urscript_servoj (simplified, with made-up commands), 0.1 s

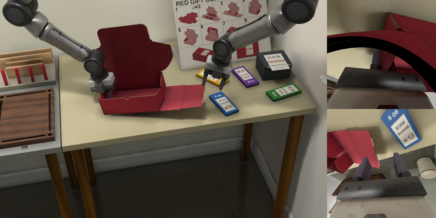R joints -15 57 -62 109 19 -39 64, 94 -277 133, 1 23 -97, -2 -97 -23, 56. L joints 8 33 -93 86 9 -41 86, 95 142 30, -1 -19 -98, -3 -98 19, 9. Torso joints 711. Base. Camera -1354 -324 1216, 76 13 -64, 14 -99 -3
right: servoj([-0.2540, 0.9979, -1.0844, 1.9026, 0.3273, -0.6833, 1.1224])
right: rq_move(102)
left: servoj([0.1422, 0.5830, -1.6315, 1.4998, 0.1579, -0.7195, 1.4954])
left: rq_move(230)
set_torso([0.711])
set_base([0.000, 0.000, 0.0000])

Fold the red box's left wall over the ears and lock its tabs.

right: servoj([-0.2085, 0.9867, -1.1155, 1.7908, 0.4141, -0.5753, 1.0460])
left: servoj([0.1775, 0.5937, -1.6360, 1.4762, 0.2168, -0.6302, 1.4544])
left: rq_move(255)
